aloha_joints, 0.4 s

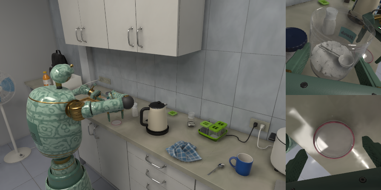R joints 107 41 -103 117 -118 96 -19, 434 -159 52, -1 0 -100, 91 -42 -1, 103. L joints 58 47 -51 128 -133 51 -3, 492 45 161, 46 -80 -38, -87 -50 0, 77. Torso joints 279. Base. Camera -436 -1290 818, 68 63 -37, 67 -74 -3
[1.019, 0.816, -0.889, 2.228, -2.319, 0.891, -0.050, 0.70, 1.863, 0.717, -1.801, 2.043, -2.059, 1.674, -0.330, 0.93, 0.279, 0.000, 0.000, 0.000]

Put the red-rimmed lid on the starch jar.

[1.018, 0.817, -0.888, 2.229, -2.319, 0.890, -0.050, 0.61, 1.787, 0.710, -1.833, 2.029, -2.121, 1.610, -0.296, 0.90, 0.279, 0.000, 0.000, 0.000]
